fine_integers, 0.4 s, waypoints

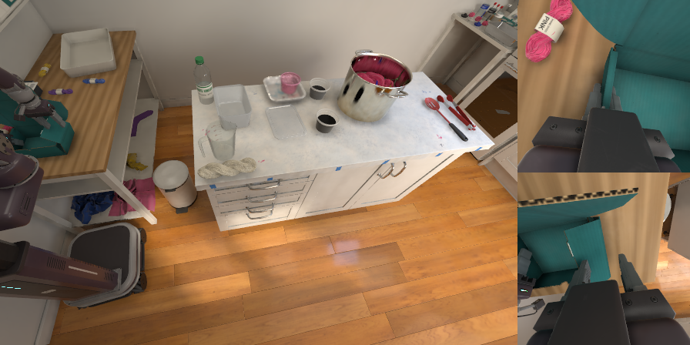R 450 -128 134, 4 0 -100, -7 -100 0, 54. L 485 113 27, 54 -4 -84, -7 -100 0, 13. Base. Camera -510 -816 907, 51 -18 -84, -27 -96 4
44980,-12753,13439,31386,-1145,563,5367,48517,11338,2669,29859,-1052,8860,1328,0,0,0

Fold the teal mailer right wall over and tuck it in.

46081,-10012,9466,31739,-1197,4498,7678,48578,11330,2162,29788,-1071,9218,660,0,0,1
